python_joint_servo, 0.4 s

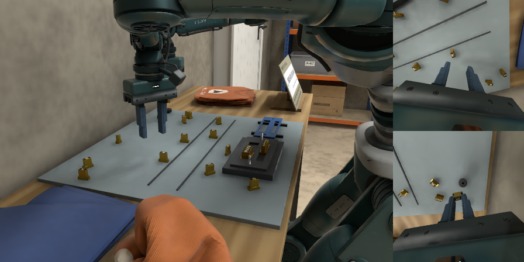R joints 86 28 -96 67 -90 81 120, 575 -187 90, 0 1 -100, 99 15 0, 16. L joints 93 35 -106 100 -90 75 32, 459 136 91, 0 0 -100, 54 84 0, 39. Torso joints 393. Base. Camera 101 795 355, 33 -88 -34, -94 -35 -1
right.servo_j([1.495, 0.491, -1.676, 1.164, -1.573, 1.412, 2.101])
right.gripper.move(0.016)
left.servo_j([1.617, 0.609, -1.850, 1.741, -1.578, 1.310, 0.553])
left.gripper.move(0.039)
torso.move(0.393)
base.move(0.000, 0.000, 0.000)

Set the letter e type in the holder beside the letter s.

right.servo_j([1.500, 0.541, -1.682, 1.416, -1.605, 1.415, 1.412])
right.gripper.move(0.011)
